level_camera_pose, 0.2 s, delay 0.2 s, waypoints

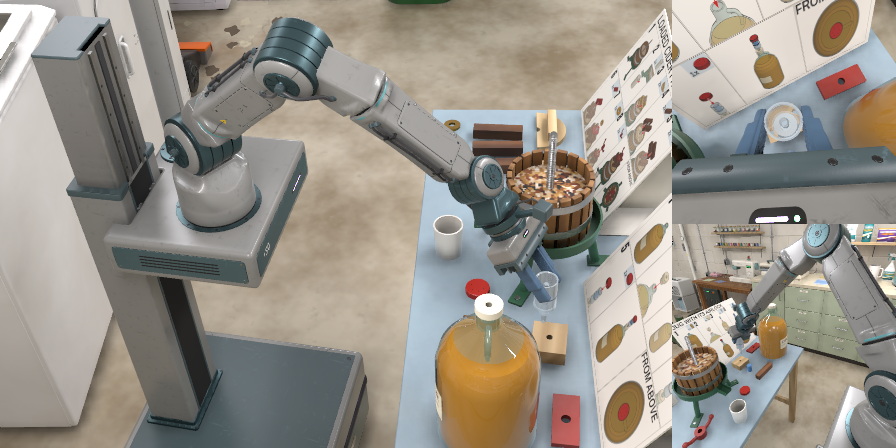R 243 1131 1076, 50 81 -30, -52 0 -86, 37. Camera 1296, -6 66 74, 100 9 0
R561783519550581470448500414037

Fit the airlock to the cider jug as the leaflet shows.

R548763514550581471449500414027
